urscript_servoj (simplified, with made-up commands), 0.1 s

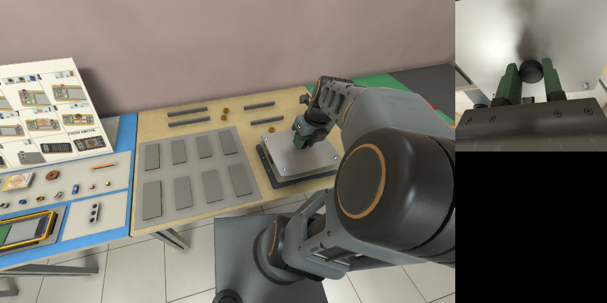R joints 21 -7 124 0 63 -30, 352 -111 101, 0 0 -100, 17 -99 0, 32. Torso joints 385. Base. Head -4 54. Camera 13 161 548, 58 -4 -81, -7 -100 0
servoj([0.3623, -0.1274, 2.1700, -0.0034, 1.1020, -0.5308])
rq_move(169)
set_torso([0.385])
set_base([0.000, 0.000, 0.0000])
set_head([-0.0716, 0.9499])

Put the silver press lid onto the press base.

servoj([0.3640, -0.1221, 2.1820, -0.0026, 1.0850, -0.5336])
rq_move(254)
set_base([0.000, 0.000, 0.0001])
